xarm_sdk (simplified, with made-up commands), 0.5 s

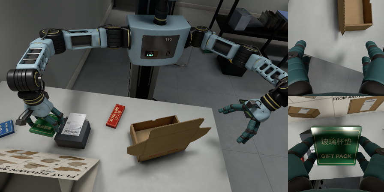R 450 -531 171, 5 -2 -100, -38 -93 0, 83, tips 18 -49 131, 19 50 131, -19 50 131, -19 -49 131. L 600 175 244, 0 -50 -87, -100 -3 1, 112, tips 18 66 131, 19 -66 131, -19 -66 131, -19 66 131. Base. Camera 854 -293 770, -62 21 -75, 20 97 11
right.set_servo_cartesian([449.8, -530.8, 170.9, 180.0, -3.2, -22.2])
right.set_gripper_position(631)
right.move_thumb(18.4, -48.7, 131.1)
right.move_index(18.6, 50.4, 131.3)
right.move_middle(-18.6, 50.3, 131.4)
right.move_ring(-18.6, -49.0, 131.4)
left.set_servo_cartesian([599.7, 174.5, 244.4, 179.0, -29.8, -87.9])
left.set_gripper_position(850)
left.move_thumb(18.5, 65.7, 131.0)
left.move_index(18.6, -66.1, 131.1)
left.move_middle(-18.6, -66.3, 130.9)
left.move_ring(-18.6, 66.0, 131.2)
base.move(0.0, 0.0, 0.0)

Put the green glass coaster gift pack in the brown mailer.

right.set_servo_cartesian([448.7, -371.1, 195.3, 180.1, -3.2, -6.7])
right.set_gripper_position(520)
right.move_thumb(18.4, -39.7, 132.1)
right.move_index(18.6, 34.8, 131.9)
right.move_middle(-18.6, 36.7, 132.2)
right.move_ring(-18.6, -35.0, 132.1)
left.set_servo_cartesian([599.9, 174.5, 244.3, 179.0, -29.8, -87.9])
left.move_thumb(18.5, 66.6, 130.9)
left.move_index(18.6, -65.2, 131.5)
left.move_middle(-18.6, -65.5, 131.3)
left.move_ring(-18.6, 66.5, 130.7)
base.move(0.0, -0.1, 0.0)
